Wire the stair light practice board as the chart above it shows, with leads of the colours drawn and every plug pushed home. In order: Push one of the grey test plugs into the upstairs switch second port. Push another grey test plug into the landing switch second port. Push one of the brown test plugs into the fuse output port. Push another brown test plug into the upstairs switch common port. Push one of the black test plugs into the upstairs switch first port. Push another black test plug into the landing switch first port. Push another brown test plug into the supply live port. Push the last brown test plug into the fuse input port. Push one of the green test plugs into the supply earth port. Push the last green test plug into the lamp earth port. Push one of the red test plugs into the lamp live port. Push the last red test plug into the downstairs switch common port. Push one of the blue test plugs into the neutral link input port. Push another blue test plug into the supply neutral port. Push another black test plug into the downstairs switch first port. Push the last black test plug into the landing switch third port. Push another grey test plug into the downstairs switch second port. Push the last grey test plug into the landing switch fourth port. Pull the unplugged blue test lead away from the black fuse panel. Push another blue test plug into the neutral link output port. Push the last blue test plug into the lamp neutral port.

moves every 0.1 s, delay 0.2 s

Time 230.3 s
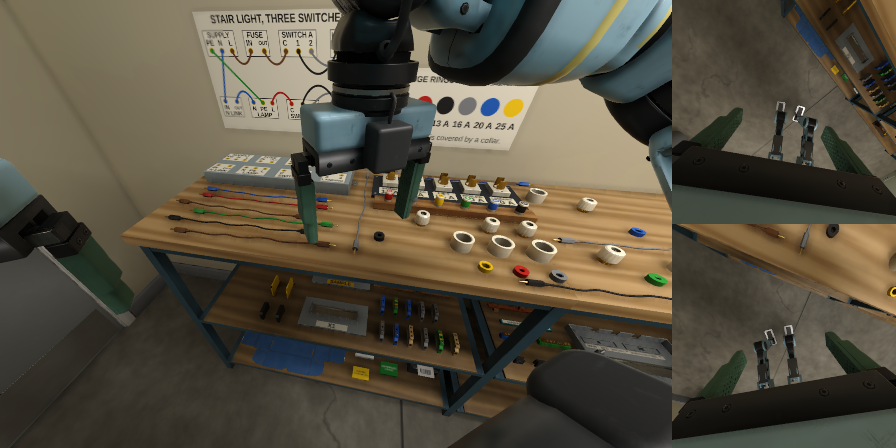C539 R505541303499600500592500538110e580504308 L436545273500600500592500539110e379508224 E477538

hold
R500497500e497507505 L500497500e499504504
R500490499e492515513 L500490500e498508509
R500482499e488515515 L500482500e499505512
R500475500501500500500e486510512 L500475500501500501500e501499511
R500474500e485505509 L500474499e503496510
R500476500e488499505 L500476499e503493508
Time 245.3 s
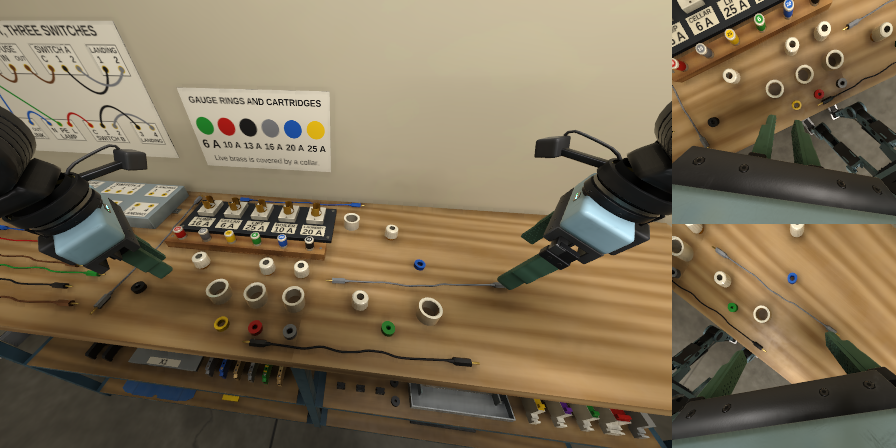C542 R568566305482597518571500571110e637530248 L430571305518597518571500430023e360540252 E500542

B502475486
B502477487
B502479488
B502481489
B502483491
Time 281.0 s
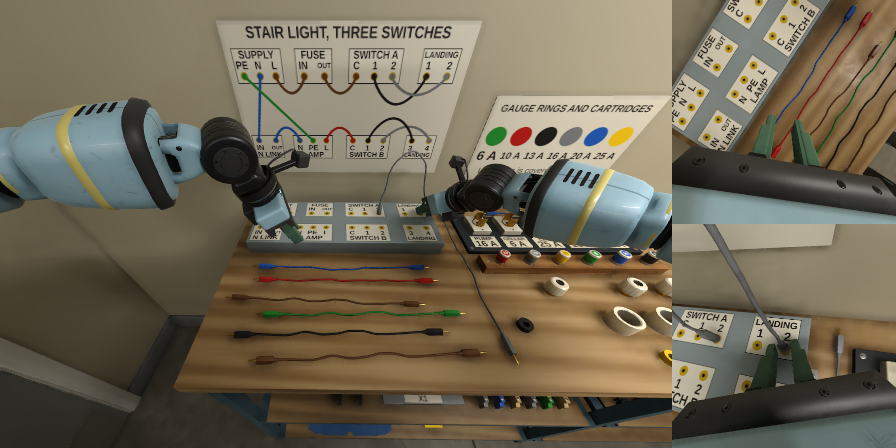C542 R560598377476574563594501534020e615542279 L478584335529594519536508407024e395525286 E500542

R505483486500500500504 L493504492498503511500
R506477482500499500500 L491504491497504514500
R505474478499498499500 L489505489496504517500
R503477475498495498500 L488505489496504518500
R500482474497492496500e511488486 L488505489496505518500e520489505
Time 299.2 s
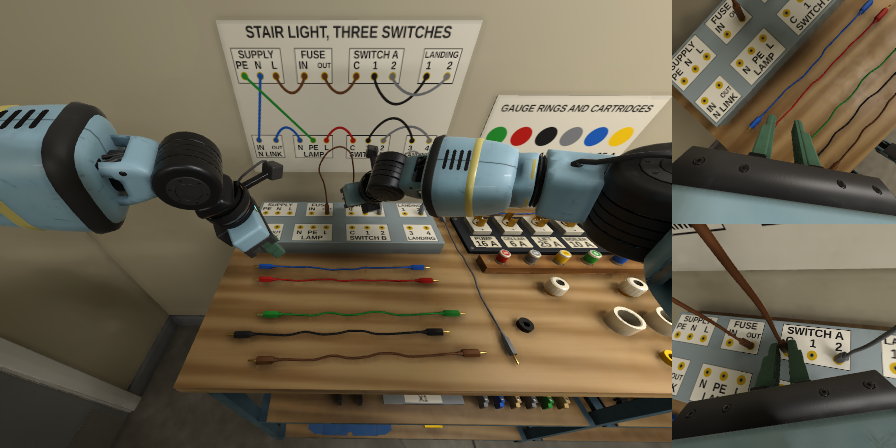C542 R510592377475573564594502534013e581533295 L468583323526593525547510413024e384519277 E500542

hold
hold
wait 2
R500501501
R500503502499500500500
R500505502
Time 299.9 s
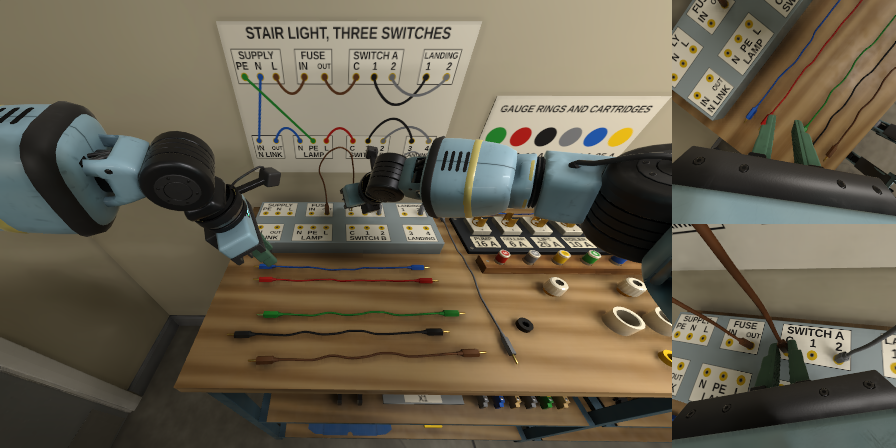C542 R510593377476573564594502534013e581534295 L467584321524595522543509410024e384519277 E500542

R500505501
R499505500
R500505500
R500505500
R500505500
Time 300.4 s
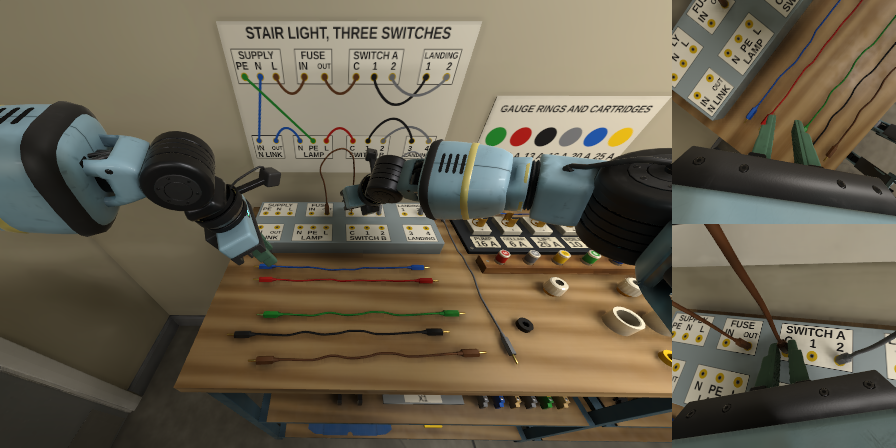C542 R510595378475574563594503534013e580535296 L467584321524595522543509410024e384519277 E500542

hold
hold
hold
R500506500
R500512500
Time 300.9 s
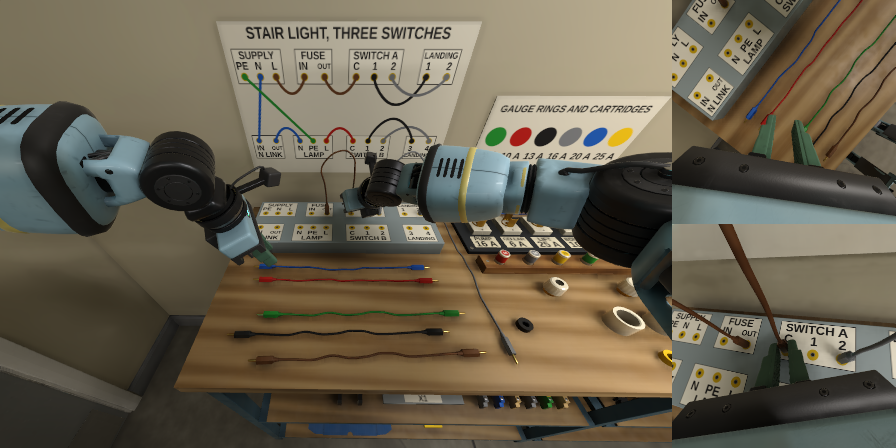C542 R510597378475574563594503534013e581536296 L467584321524595522543509410024e384519277 E500542

R500515501
R500515500 L500501501
R501516500
R501515500
R501515500
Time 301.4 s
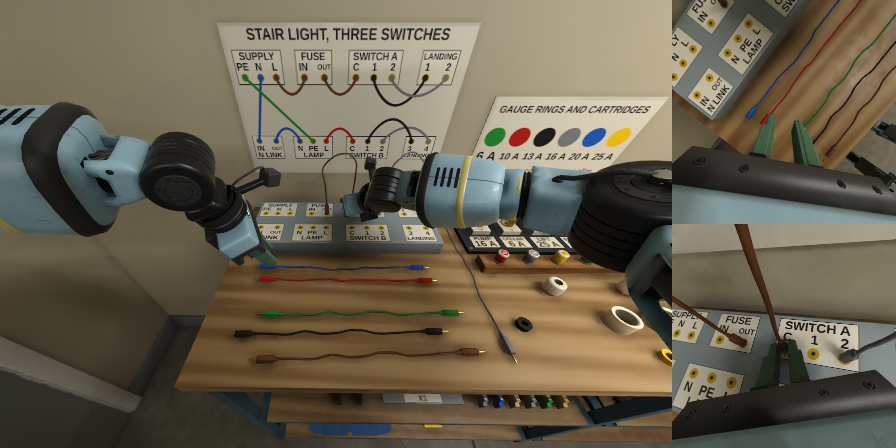C542 R510600378475572565594502534013e581539297 L467584321524595522543509410024e384519277 E500542

hold
R500511501
R500507501
R500503501
R501499501
hold
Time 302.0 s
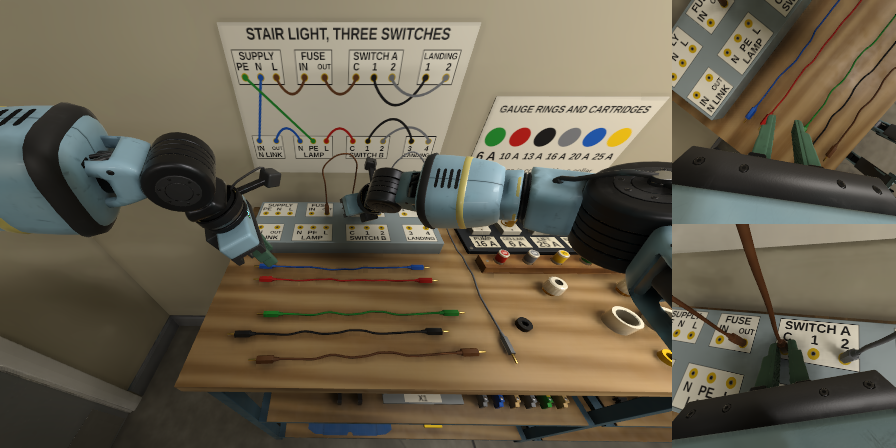C542 R510600378475573564594502534013e581538296 L467584321524595522543509410024e384519277 E500542

hold
R500498501500500500500
hold
R500498501500500500510
R500498501500500500507
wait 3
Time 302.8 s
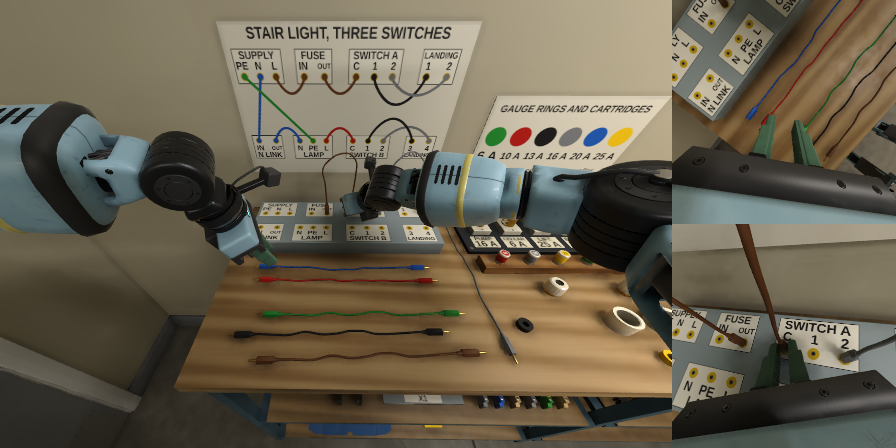C542 R510600378475574563594502534013e581538296 L467584321524595522543509410024e384519277 E500542

R500499500
Re499496500
R501498498 L500501498500500502500
R502495495 L499501496499501504500
R504490491 L499502494498502507500
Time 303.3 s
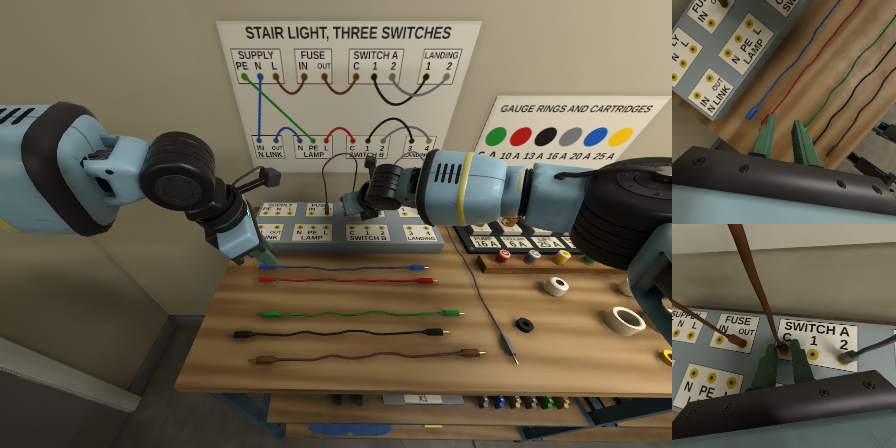C542 R510598378475574563594502534020e581537296 L467584321524595521543510410024e384519277 E500542

R505484487500500500504 L500504492496503511500
R507477483 L499505489495504514500
R509475479499499499500 L499505487495505516500
R511477476498496498500e521479489 L498505486495505516500
R512481473498493497500 L498505486495505517500e528488511
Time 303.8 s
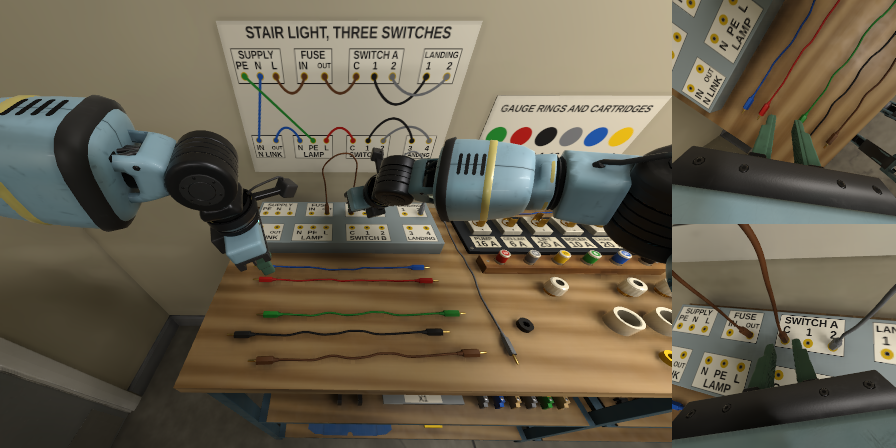C542 R513589370475574563594502534024e588530293 L466586316504599514535512407024e393515282 E500542

R514489471497490495500 L498505487494505517500e530489511
R515495471496487494500 L499504487494505517500e530490510
R517502470495485493500 L499505487494505517500
R517502470495485492500 L499503487495505517500
R516502469495485492500 L499503487495505517500
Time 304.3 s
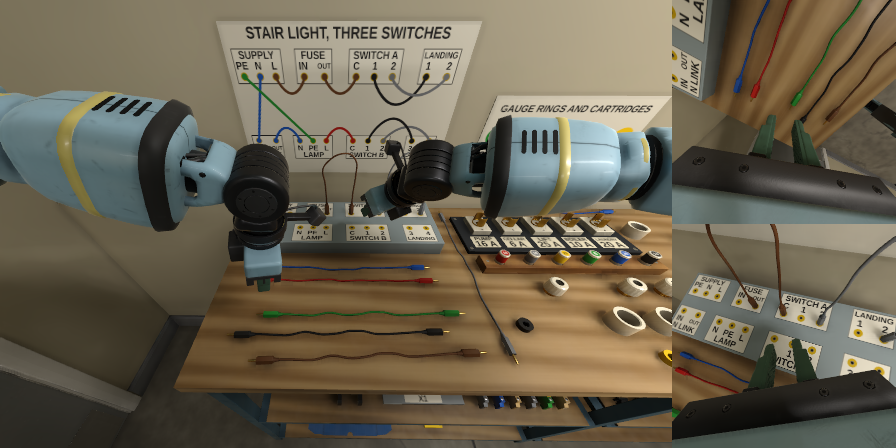C542 R521584354471580553585496553024e601523286 L465588308474596505523511403024e408510287 E500542

R516503469495485492500 L498503487495505517500
R517503469494484492500 L498503487494505516500
R517503469494484492500 L499503487494505516500
R517503470495485493500e516497487 L499504487495505517500e533502505
R517503470495485493500e515496487 L499505488495505516500e533503504
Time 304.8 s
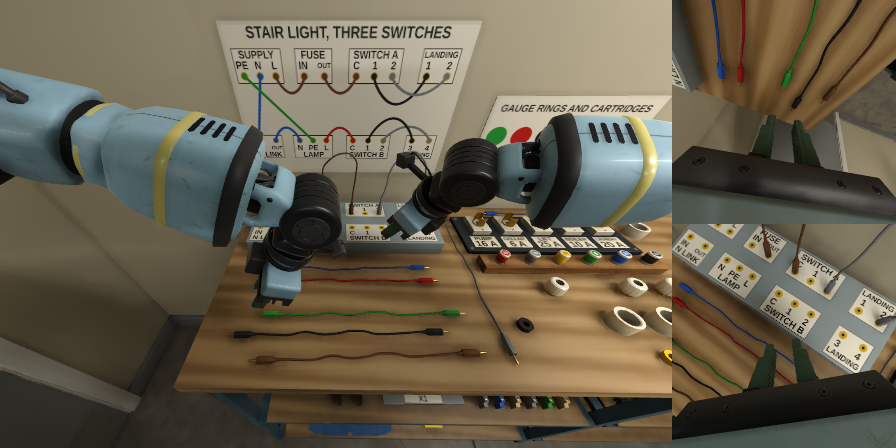C542 R530585338470588536565491575024e611522279 L464590301446584500510506401024e425510291 E500542

R518502469495484492500 L499509490495504514500
R518502469495484492500 L499515492496504511500
R518503470495485492500 L499520495498503507500
R518502470495485492500 L500521497499501504500
R518502469495485493500 L500518498
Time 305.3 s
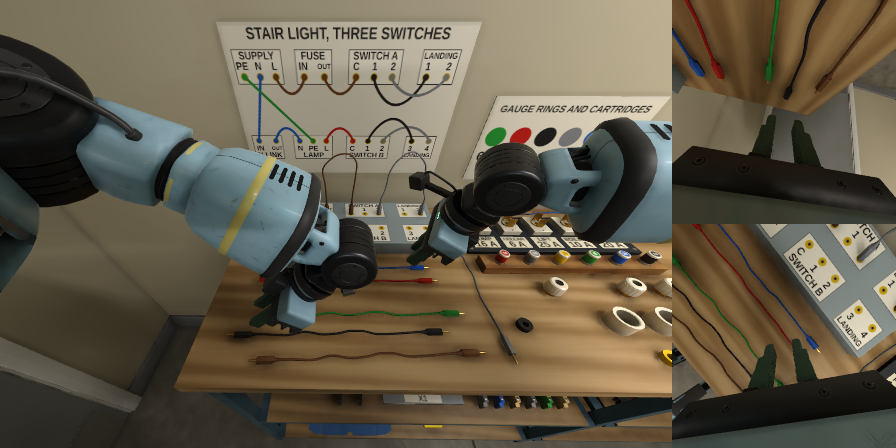C542 R539587321475595521540491591024e618522272 L464596296428569499502501400024e439516294 E500542

R518502469495485493500e509497488 L500513499
R518502470495484492500 L500507500500500500500
R518502471495485492500
R516502474495487493500
R513502479496489494500
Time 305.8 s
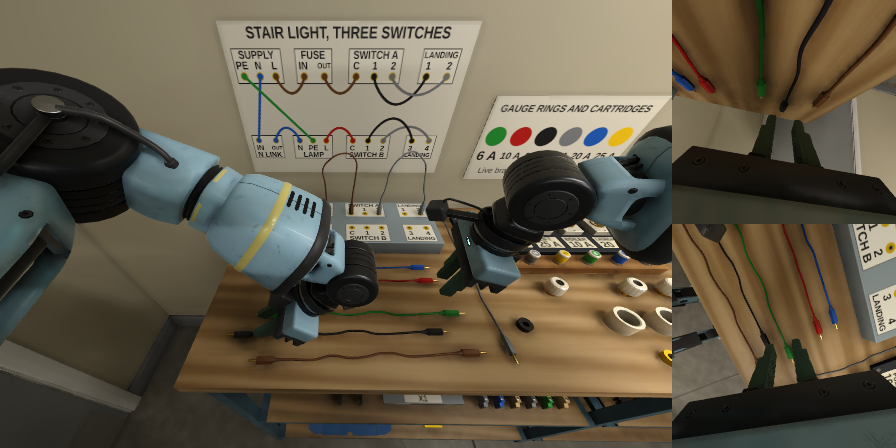C542 R549588305485599506511495599024e624521265 L464602296427568498502500400024e441520295 E500542

R509501485497492496500
R506500490498495498500
R503500495499498499500
hold
hold
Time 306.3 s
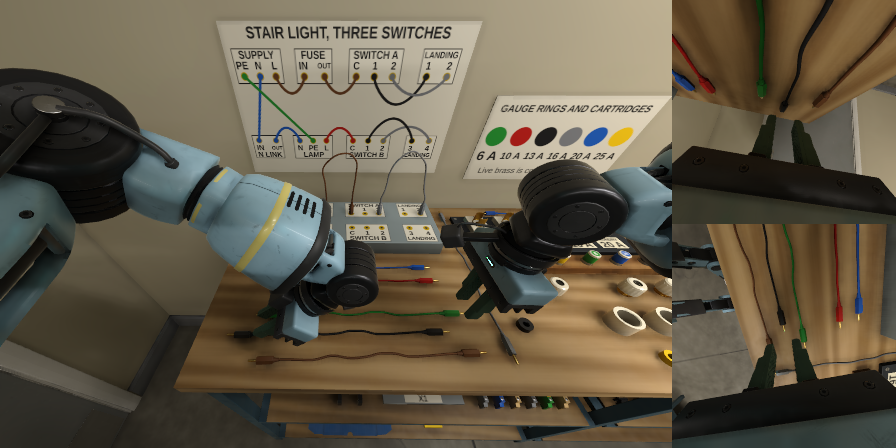C542 R553588297491600500498500600024e626522263 L464602296427568499502500400024e441520295 E500542

L496504501500500500496
L491508500
L484514500
L480518500500501500500e490506502
L481518500e490506502
L484514500e492504501
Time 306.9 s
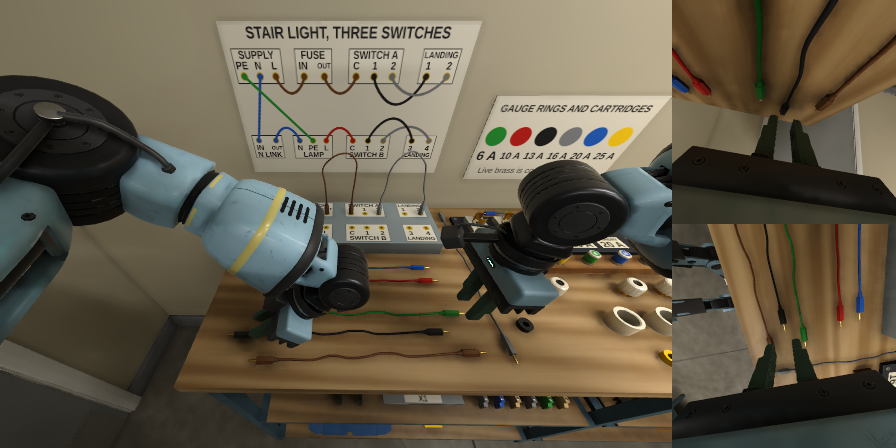C542 R553588297491600500498500600024e626522263 L459607296427568499502500400020e437522296 E500542

L489510500e494503501
L493506500e495503501
L497503500
hold
L500501500500500500480
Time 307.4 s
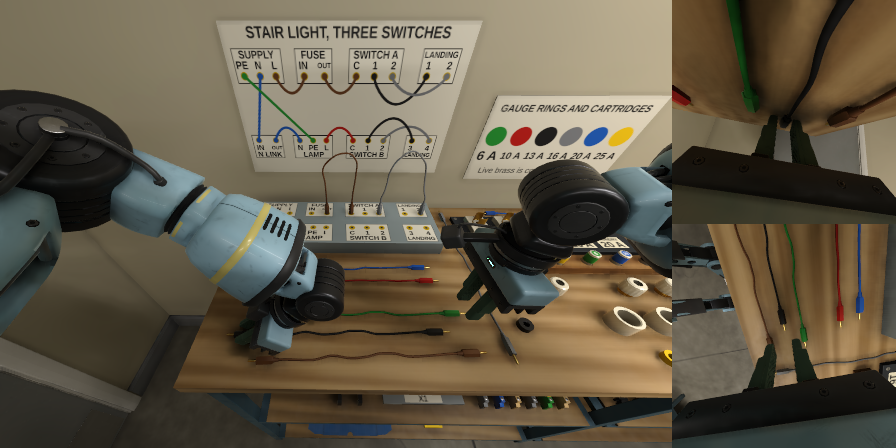C542 R553588297491600500498500600024e626522263 L452612296427568499501500400020e434524297 E500542

hold
hold
hold
L500500499
L500498499
L500495500500500499500
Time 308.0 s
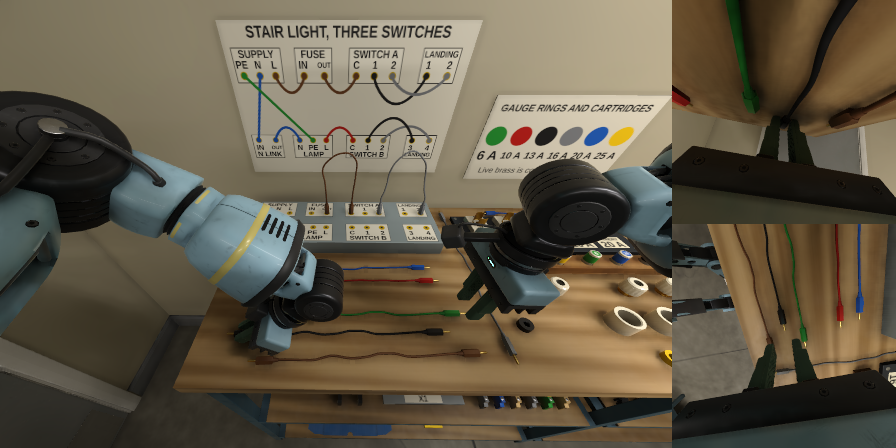C542 R553588297491600500498500600024e626522262 L452612296427568500501500400013e434524296 E500542

R499501500500500498500 L500492500500500497500
R498501500500500495500 L501491500500500495500
R495502500500500492500e485488514 L502491500500500491500
R493503500500500489500e479485519 L503491500500500488500
R491503500501500486500e471484524 L504492500500500485500
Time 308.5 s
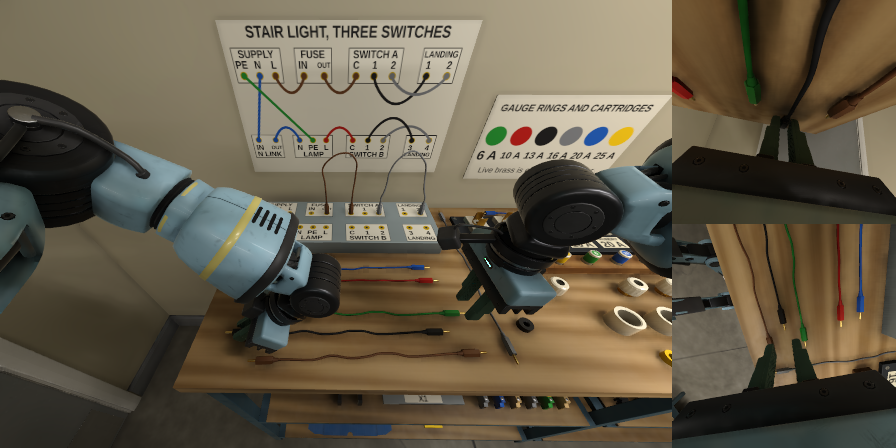C542 R553588297496600500498500600024e623519266 L453609296431572500501500400013e429520295 E500542

R490504500501500484500e464484527 L505494500500500483500
R489504500500500483500 L505495500500500481500
R489504500500500482500 L506496500500499481500
R489503500500499482500 L506495500500499482500
R489503499500499483500 L506494500501500482500
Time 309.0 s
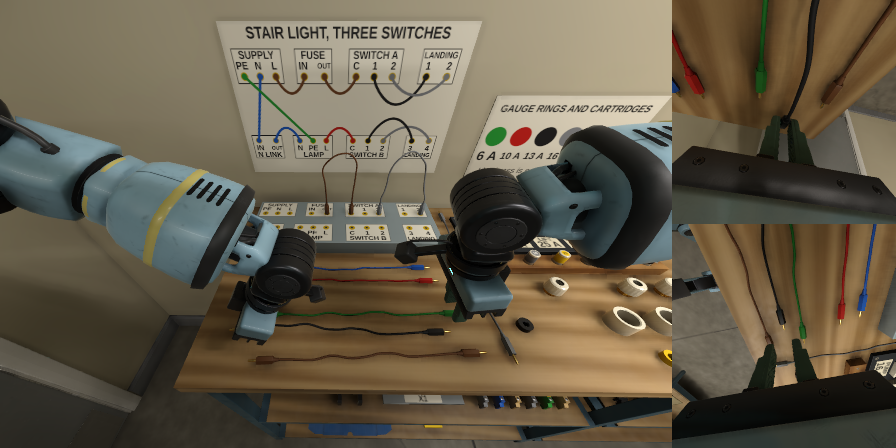C542 R548591297523597500499500600024e603512280 L455605296456590499501500400013e411517291 E500542

R489503499501500483500 L506494500501500482500
R489502500501500482500 L505495500500500482500e467502484
R489502500500500482500e450498513 L505495500500500484500e472504486
R489503500500500483500 L504495500500500487500e477507488
R490507500501500485500 L503496500500500491500e483505491
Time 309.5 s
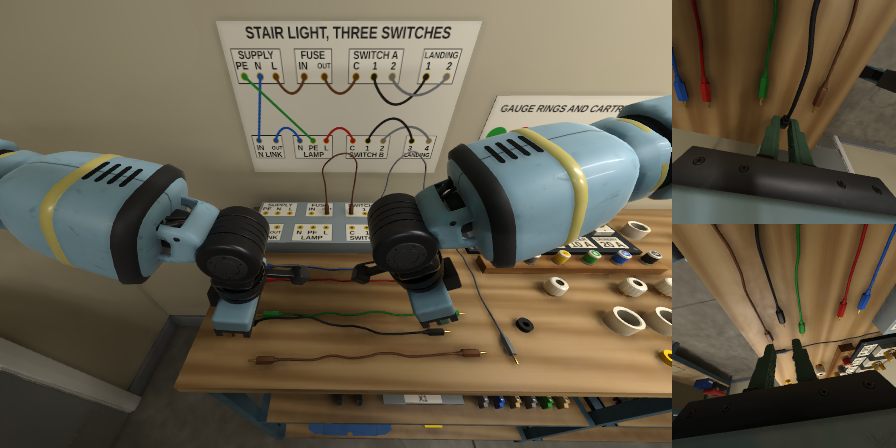C542 R542592297554584501498500600024e577510290 L458602296487599500501500400013e394518283 E500542

R492512500500500488500 L502499500500500494500
R494514500500500491500 L502499500500500497500
R496516500500500494500 L501500500
R498515500
R500512500500500499500
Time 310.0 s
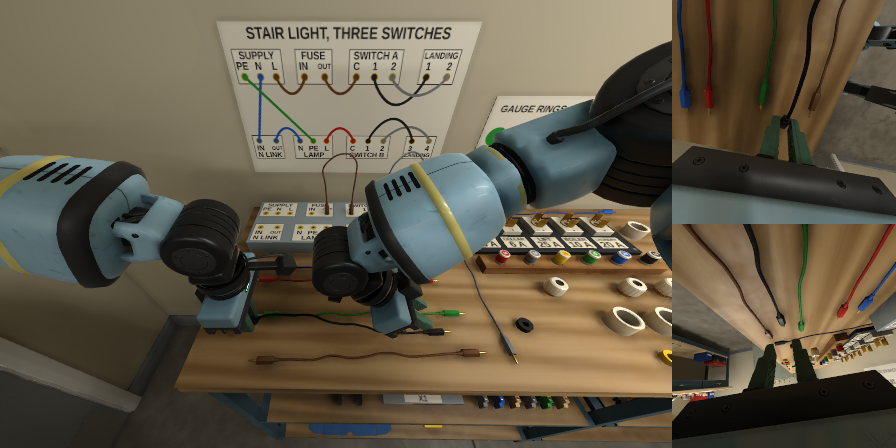C542 R537598297572569501498500600024e560516294 L460601296500600500501500400013e389520281 E500542

R500507500
hold
hold
hold
hold
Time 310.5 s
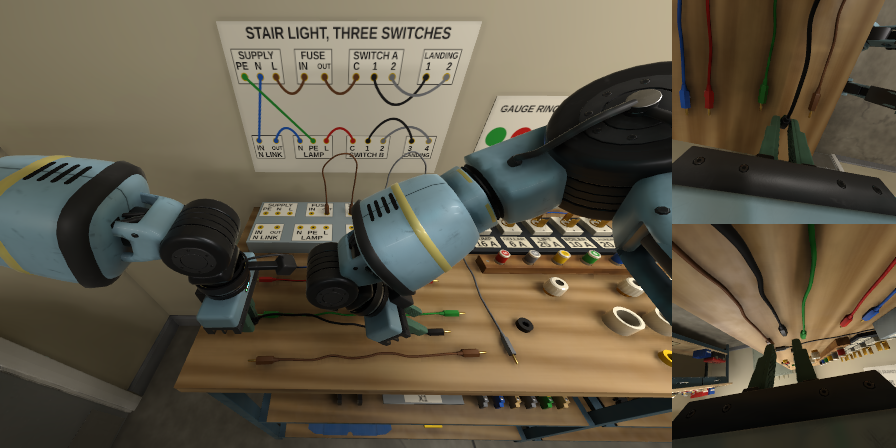C542 R537602297573568501498500600024e558519295 L460601296500600500501500400013e389520281 E500542

R504504500500500500496
R509508500500499500500
R515514500
R518518500500499500500
R517518500
R515514500
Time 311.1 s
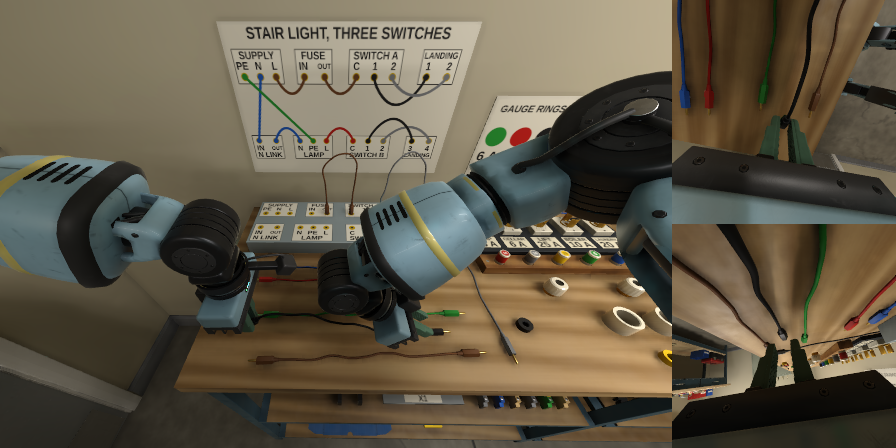C542 R542607297573568502497500600020e562521296 L460601296500600500501500400013e389520281 E500542

R511510500
R507507500e502501501
hold
R501501500500500500481
hold
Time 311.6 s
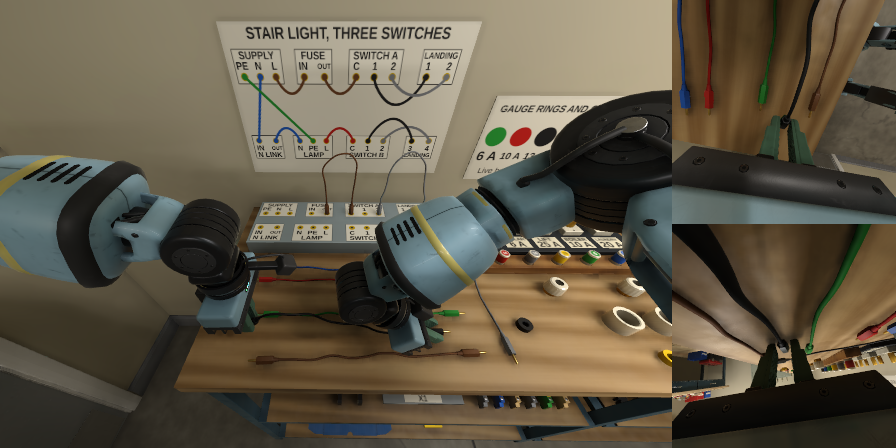C542 R547612297573568502497500600020e564523296 L460601296500600500501500400013e389520281 E500542

hold
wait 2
R501498499
R500494499
R498487500
R496484500
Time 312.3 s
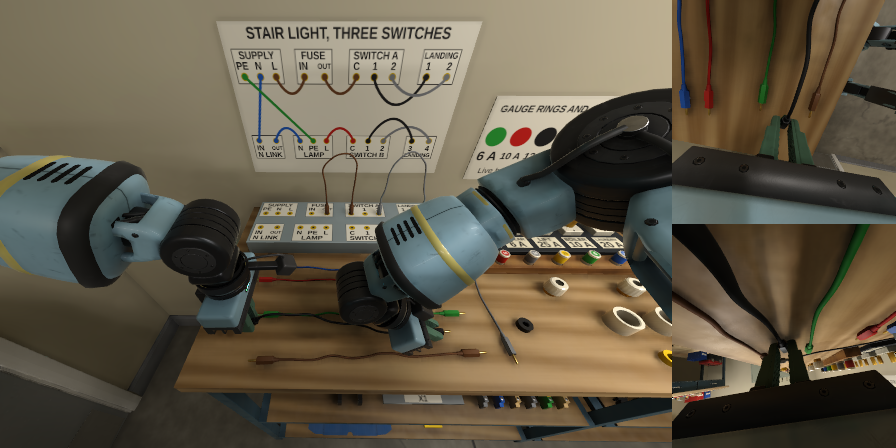C542 R547611297573568502497500600013e565522296 L460601296500600500501500400013e389520281 E500542

R496485500
R498490500
hold
hold
R500499500
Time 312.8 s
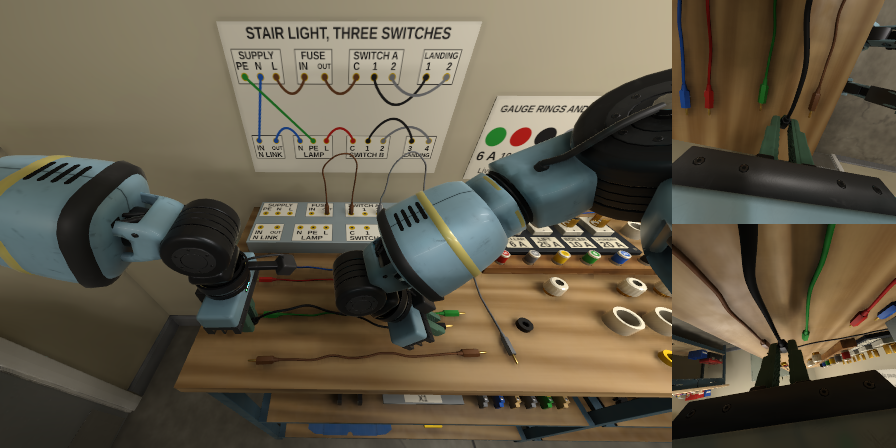C542 R546605297573568502497500600013e565519295 L460601296500600500501500400013e389520281 E500542

hold
hold
hold
R499497501501500501500 L502497502500499499500
R499494503502501502500 L505493504501498499500
R499491506503503504500 L510490509502496498500
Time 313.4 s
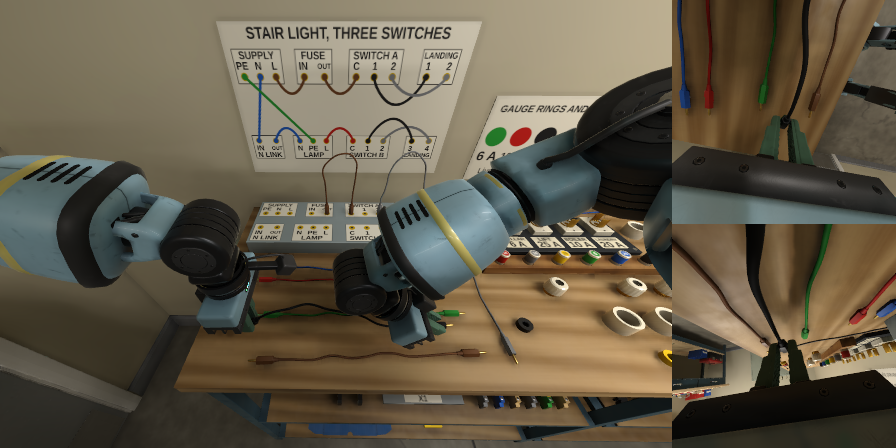C542 R546604297573568502497500600013e566518295 L460601296500600500501500400013e388520281 E500542

R501490509504505507500 L514490514503493496500
R502491514506507510500 L519491520504489494500
R503492516508508512500 L523492525505487493500
R504493518509509513500e526490491 L525493528506486493500e515498508
R504494519509509513500 L525494529506485493500e515497508
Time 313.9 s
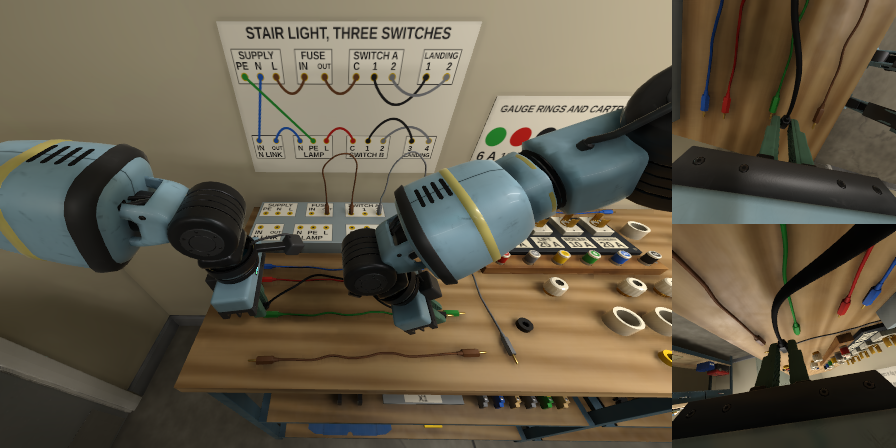C542 R546600302564577502506492599013e575514292 L467596304507600506515504401013e392519283 E500542

R504495519509510513500 L525494530507485492500e515499508
R504494519509510513500 L525493530507485492500e516499508
R504494520509509514500 L525493530506485492500e516499508
R504494520509509514500 L524494530506485492500e517500508
R504493520509510513500 L524494530506485492500
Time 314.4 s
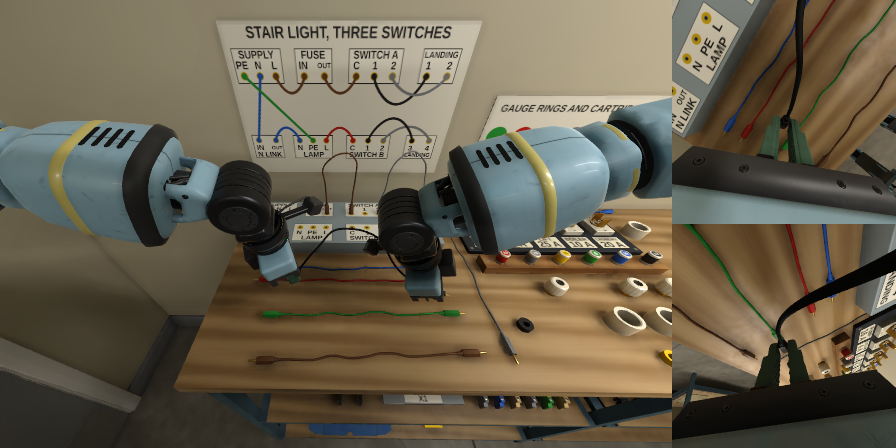C542 R548596312545589507527479594013e590511286 L481592319517597520543511410013e401518287 E500542

R504494519509510513500 L524494529506485492500
R504493520509509514500 L524493530507485492500
R504493520509509514500 L524494530507485492500
R504493520509510513500 L523493530507484492500
R504493520509510513500e518503489 L523493530506484492500e525501507
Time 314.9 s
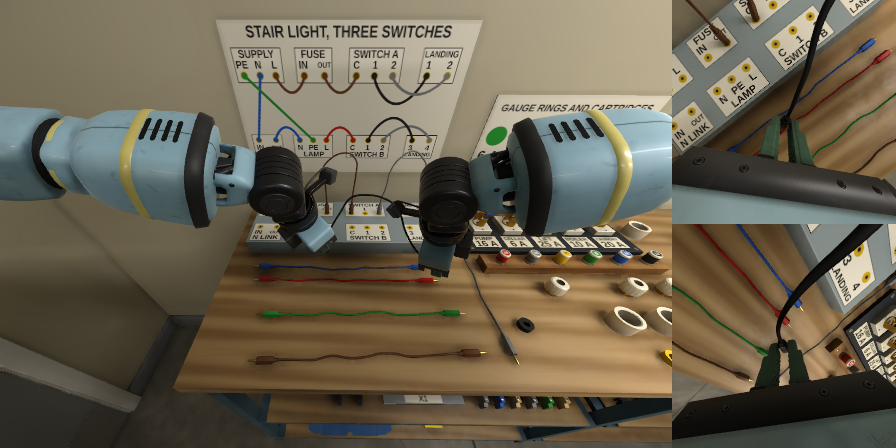C542 R551592323523596516549474583013e603512280 L494589335523590536568512427013e412519292 E500542

R504492520509509513500 L523493530506485492500e526500506
R504491521510509513500 L523493530507485492500
R504492520509510514500 L523494529507485492500
R504492521509510514500 L523493529506485493500
R505492521509509513500 L521495529505486493500
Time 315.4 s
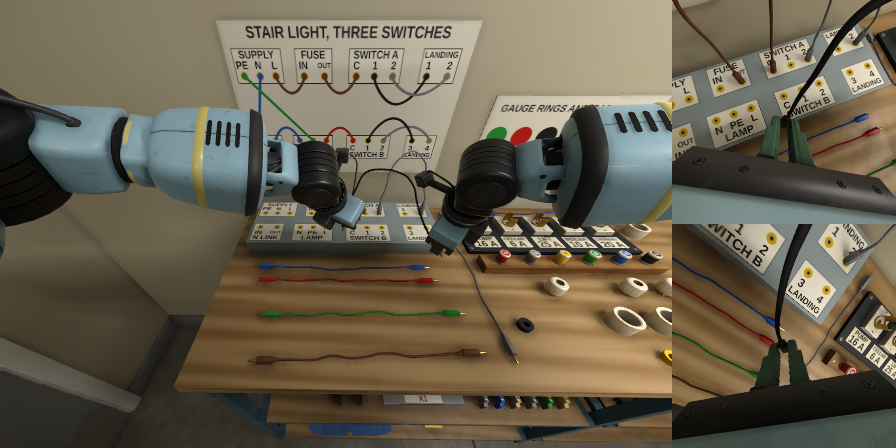C542 R553588334503595531569476568013e613515274 L506586352523582553587507451013e426521295 E500542

R505492521509509513500 L519498529505488494500
R504491521510510514500 L516504528505491495500e527511502
R504491520509510514500e511506491 L513509526504493497500
R505491520509509513500 L509514524502496498500
R505490520509509513500 L507517522
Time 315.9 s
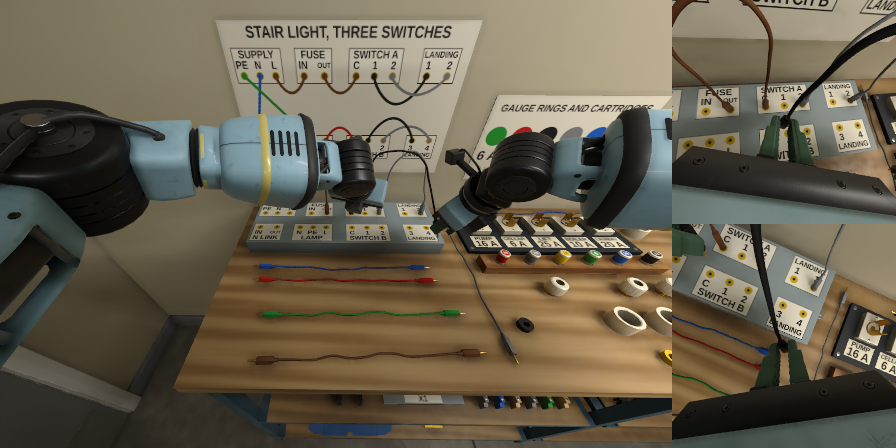C542 R555583345487587547585485551013e620520269 L517585367518575564596501472013e441527297 E500542

R505492518508508512500 L505516518
R505493516507507510500 L504513513
R503494511505505507500 L502508508
R502497507503504504500 L501505504
R501498503502502502500
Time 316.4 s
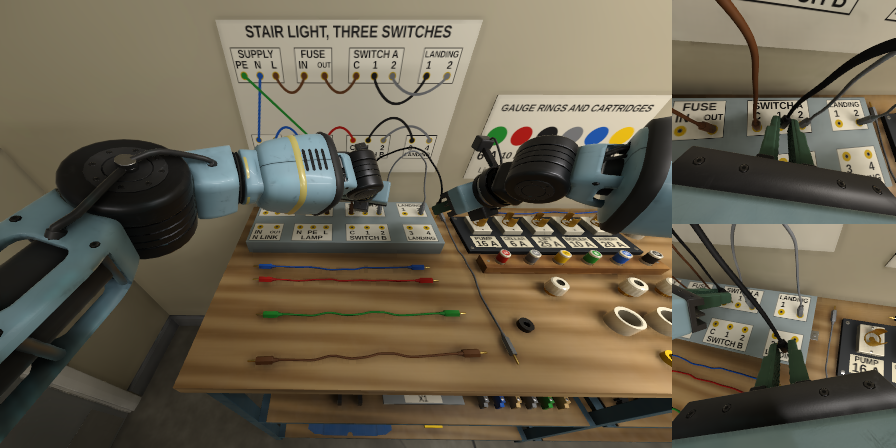C542 R558579355477576561593498536013e624524267 L520593376518574565597500474013e448535297 E500542

hold
hold
R499500500
hold
L500500500
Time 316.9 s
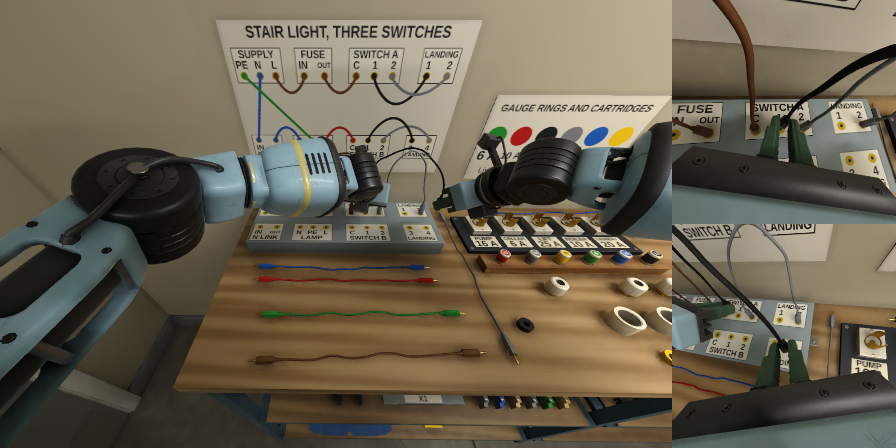C542 R558578356477573564594500534013e624525266 L520593377518574565597500474013e449536297 E500542

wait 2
L500502499
L500504499
L499505499
L500505500
L500506500
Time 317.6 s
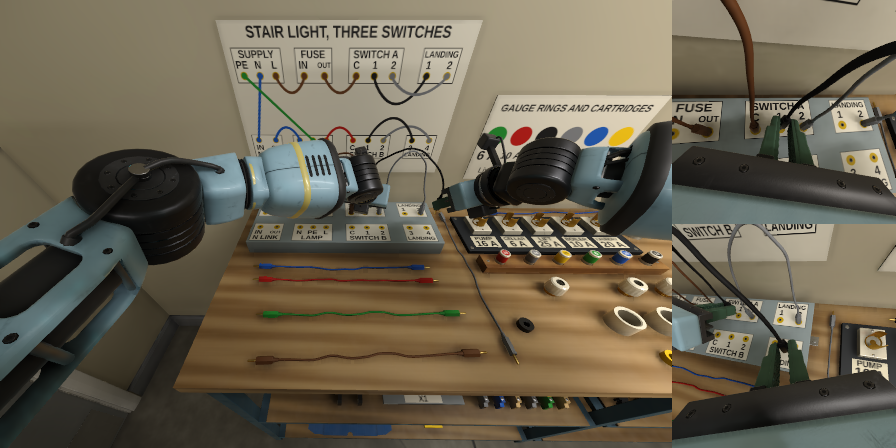C542 R558578356477574564594500534013e624525266 L520595377518574565597500474013e448536297 E500542

L500506500
L500505500
L500505500
hold
hold
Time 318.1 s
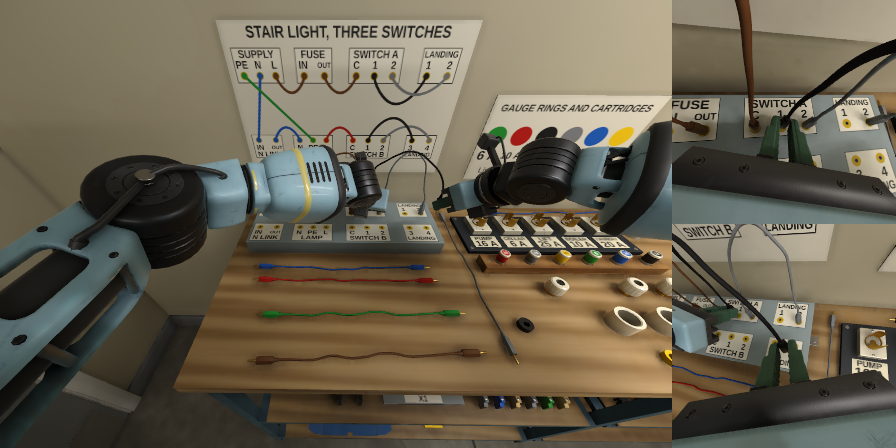C542 R558578356477574564594500534013e624525267 L520597377518574565597500474013e449538298 E500542

hold
L500508500
L500513500
L500516500
L500516500e505506500
L500518500
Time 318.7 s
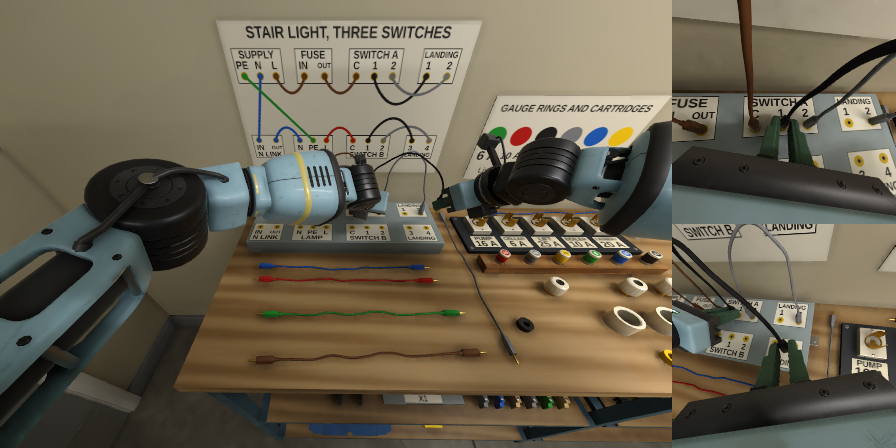C542 R558578356477573564594500534013e624525267 L520599377518573566597500474013e449540298 E500542

L500518501
hold
hold
L500511500
L500507500
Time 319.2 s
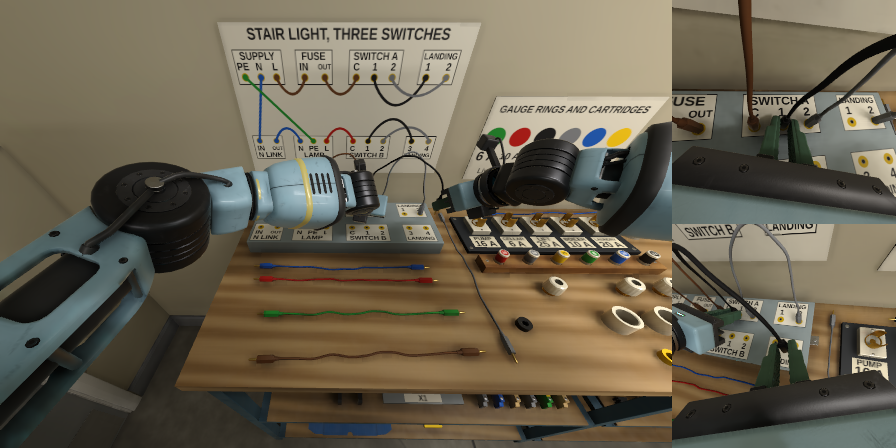C542 R558579356477573564594500534013e624525267 L520601378518572567597500474013e449540298 E500542

L500503500
L500500500
L500499500
hold
hold
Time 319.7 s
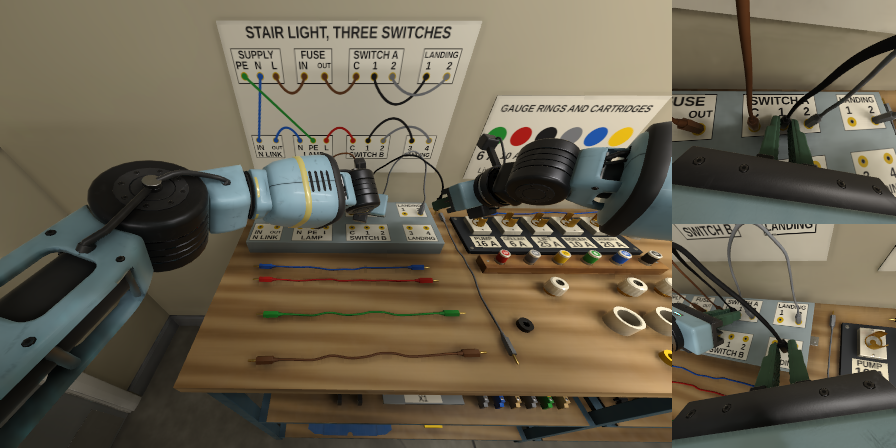C542 R558578356477574564594500534013e624525266 L520600377518573566597500474013e449539298 E500542

L500499500500500500510
L500499500500500500507
hold
hold
L500499499
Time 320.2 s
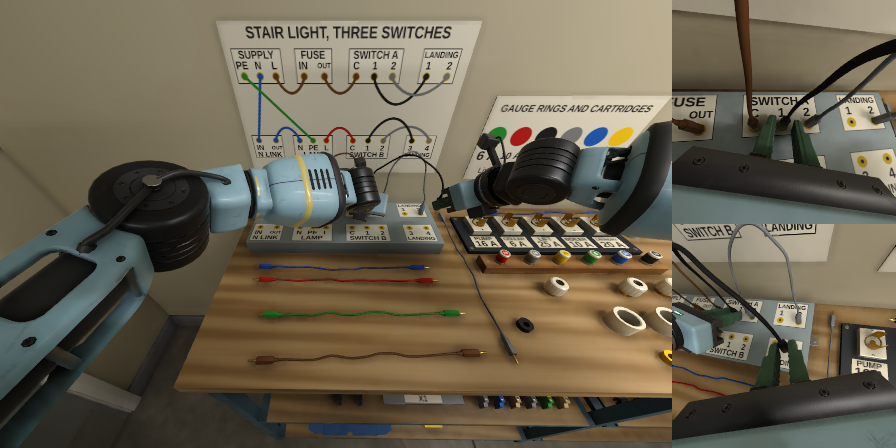C542 R558578356477574564594500534013e624525267 L520600377518573565597500474020e449539298 E500542

L499497497
L498492493
L497487489
R499501502 L496481484500500500504
R496502507 L494476479499501500500e482475499
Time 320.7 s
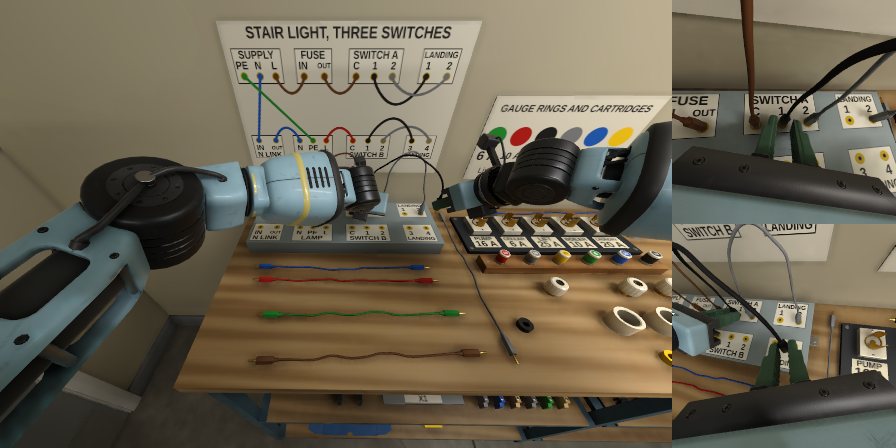C542 R558578356477574564594500534013e624525266 L519598375518574565597500474020e446536298 E500542

R492505514 L491475475499503501500e480472498
R489508520 L488477472498505503500
R487512525 L485484469496509504500
R487516528 L482491467495512505500
R488517528 L481496466495514506500e468486494
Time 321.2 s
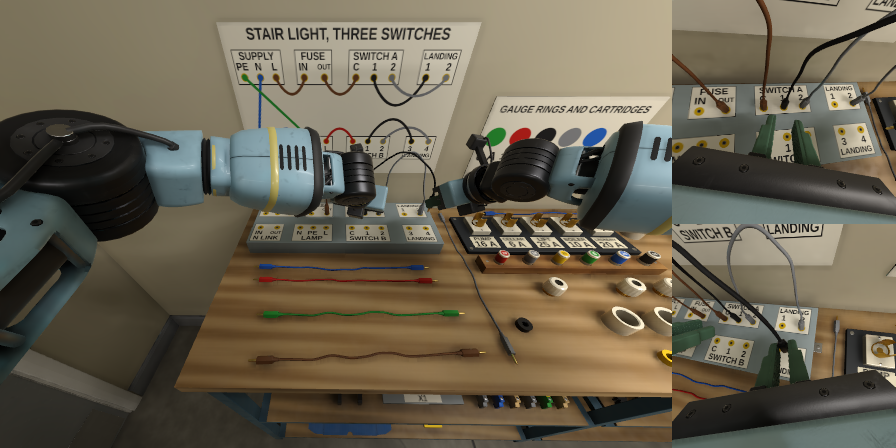C542 R555582363477574563594500534013e618526274 L515586362520575563595502468024e434524297 E500542

R490518524e479506518 L480499465494515507500e471487493
R492517519e483507515 L479501464494516508500e471488492
R494513515e487507511 L479500464494516508500e471489491
R497511510 L479501463494516507500e473492491
R499506506 L479500464494516507500
